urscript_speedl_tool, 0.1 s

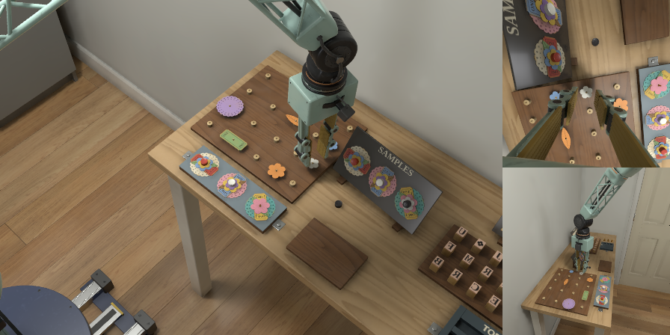R 134 1118 845, -1 100 0, -87 -1 -50, 37. Base. Camera 1185, -1 81 58, 100 1 0

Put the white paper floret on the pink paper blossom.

speedl(in_tool([0.000, 0.000, 0.000, 0.00, 0.00, 0.00]), a=5)
rq_move(201)
set_base([0.000, 0.000, 0.00])
